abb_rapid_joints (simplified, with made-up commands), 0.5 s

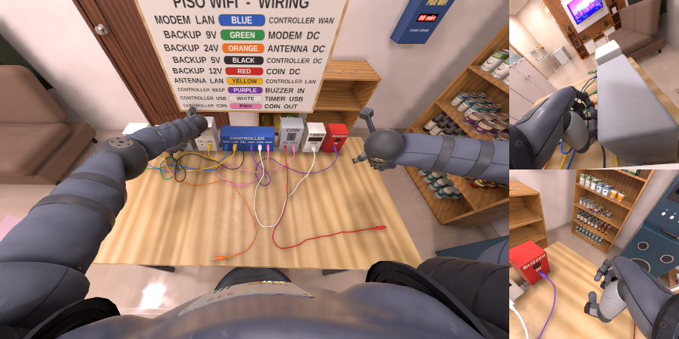R joints 107 77 -125 128 -137 90 -32, 449 -420 157, 34 4 -94, 10 -99 0, 12, tips 17 28 106, 18 66 108, 7 43 74, -10 40 66, -22 39 60. L joints 76 8 -112 34 -123 91 -44, 678 297 38, 13 24 -96, 12 -97 -23, 0, tips 14 -35 106, 21 -55 108, 7 -45 63, -10 -43 56, -22 -41 51. Torso joints 715. Base. Head -6 54. Camera 123 -8 617, 58 -6 -81, -11 -99 0
T_ROB_R: MoveAbsJ [106.7,77.3,-125.3,128.4,-137.3,90.2,-31.9], v10, fine, tool0;
T_ROB_R: g_MoveTo 11.9;
T_ROB_R: Set_thumb [17.1,28.0,106.3];
T_ROB_R: Set_index [17.8,66.4,107.7];
T_ROB_R: Set_middle [6.6,43.4,74.3];
T_ROB_R: Set_ring [-10.3,40.3,66.2];
T_ROB_R: Set_little [-21.6,38.6,59.8];
T_ROB_L: MoveAbsJ [75.8,8.3,-112.2,34.3,-123.1,90.5,-44.4], v10, fine, tool0;
T_ROB_L: g_MoveTo 0.1;
T_ROB_L: Set_thumb [14.4,-34.7,106.1];
T_ROB_L: Set_index [20.6,-54.7,107.9];
T_ROB_L: Set_middle [6.7,-44.8,62.9];
T_ROB_L: Set_ring [-9.9,-43.3,55.8];
T_ROB_L: Set_little [-21.6,-41.5,51.0];
Set_torso [715.2];
Set_base [0.0,0.0,0.0];
Set_head [-6.1,54.3];

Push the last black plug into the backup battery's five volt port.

T_ROB_R: MoveAbsJ [106.6,77.2,-125.3,128.2,-137.2,90.1,-31.9], v10, fine, tool0;
T_ROB_R: g_MoveTo 12.3;
T_ROB_R: Set_thumb [16.4,27.8,106.6];
T_ROB_R: Set_index [17.3,67.2,107.2];
T_ROB_R: Set_middle [6.6,43.4,74.4];
T_ROB_R: Set_ring [-10.3,40.4,66.2];
T_ROB_R: Set_little [-21.3,38.6,59.9];
T_ROB_L: MoveAbsJ [75.3,6.6,-112.2,30.6,-123.2,89.4,-46.0], v30, fine, tool0;
T_ROB_L: g_MoveTo 0.0;
T_ROB_L: Set_thumb [15.9,-41.0,102.8];
T_ROB_L: Set_index [20.1,-47.1,103.6];
T_ROB_L: Set_middle [6.7,-44.9,62.9];
T_ROB_L: Set_ring [-10.0,-43.6,55.7];
T_ROB_L: Set_little [-20.9,-40.6,51.8];
Set_base [0.1,0.0,0.0];
Set_head [-6.3,54.3];
